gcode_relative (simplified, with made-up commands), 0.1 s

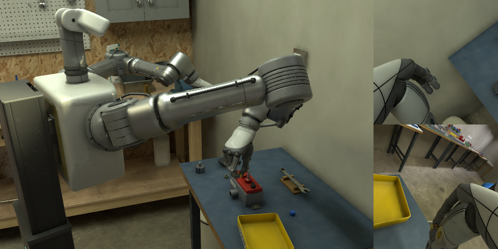R 418 -284 130, -6 -2 -100, -97 -23 6, 1, tips 18 38 122, 19 62 124, 7 49 68, -11 47 60. L 605 127 183, 0 0 -100, -95 31 0, 67, tips 12 -9 134, 26 -92 136, 6 -93 136, -11 -44 71. Base. Camera -232 -1016 692, 50 78 -37, 83 -55 -4

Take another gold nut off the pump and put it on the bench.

T1 G91 G1 X-10.4 Y-1.0 Z-9.4 A0.3 B-0.3 C-6.1 S0.0
T2 G91 G1 X0.0 Y0.0 Z0.0 A0.0 B0.0 C0.0 S66.7
